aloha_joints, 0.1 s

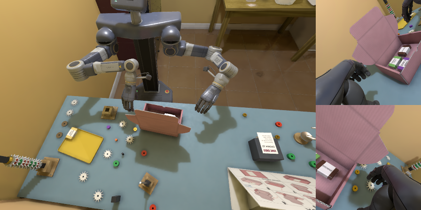R joints 13 103 -82 103 65 -101 97, 461 -5 890, 4 0 -100, 98 -20 4, 72, tips 15 3 124, 21 90 126, 4 90 125, -12 91 122, -28 93 108. L joints 87 79 -64 87 113 -72 -41, 478 390 912, 25 -20 -95, -75 59 -31, 62, tips 15 -8 124, 21 -85 126, 4 -85 125, -13 -85 122, -28 -88 109. Torso joints 388. Base. Camera 885 208 1641, -49 -8 -87, -6 100 -6
[1.512, 1.379, -1.111, 1.524, 1.967, -1.265, -0.708, 0.64, 0.015, -0.008, 0.124, 0.021, -0.085, 0.126, 0.004, -0.085, 0.125, -0.013, -0.085, 0.122, -0.028, -0.088, 0.109, 0.233, 1.796, -1.430, 1.792, 1.138, -1.768, 1.692, 0.75, 0.015, 0.003, 0.124, 0.021, 0.090, 0.126, 0.004, 0.090, 0.125, -0.012, 0.091, 0.122, -0.028, 0.093, 0.108, 0.388, 0.000, 0.000, 0.000]

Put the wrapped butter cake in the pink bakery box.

[1.512, 1.378, -1.112, 1.522, 1.966, -1.265, -0.710, 0.64, 0.015, -0.008, 0.124, 0.021, -0.085, 0.126, 0.004, -0.085, 0.125, -0.013, -0.085, 0.122, -0.028, -0.087, 0.109, 0.468, 1.778, -1.369, 1.889, 1.185, -1.730, 1.575, 0.92, 0.015, -0.005, 0.124, 0.021, 0.099, 0.126, 0.004, 0.099, 0.125, -0.012, 0.100, 0.122, -0.028, 0.100, 0.105, 0.389, 0.000, 0.000, 0.000]
